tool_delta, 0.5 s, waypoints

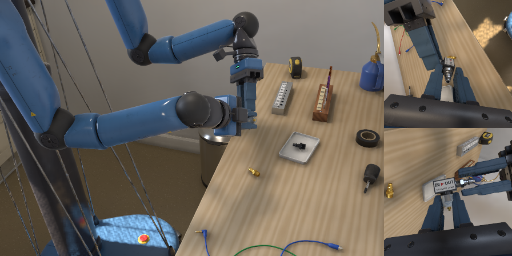R 111 624 877, 63 55 55, 7 -74 67, 20. L 107 617 927, -4 74 -67, -41 60 69, 23. Camera 769, -4 59 81, 100 6 0

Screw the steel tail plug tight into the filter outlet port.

R500500500500500502480 L500500500500500382500
